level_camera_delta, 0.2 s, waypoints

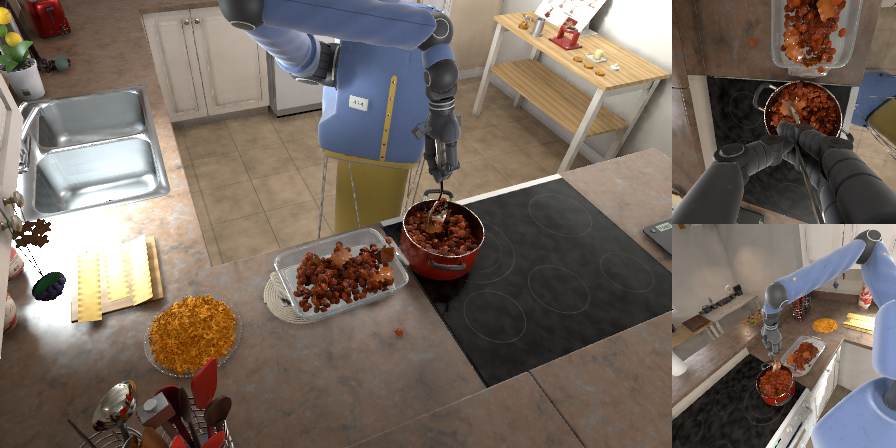R 315 765 955, 19 96 -18, -36 24 90, 0, tips 0 1 173, 15 0 177, -15 5 177. Base. Camera 1093, 3 71 70, 100 -4 0

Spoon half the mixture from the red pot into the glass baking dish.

R503558498500502501500t500518489i500486492m500485492 B500500500
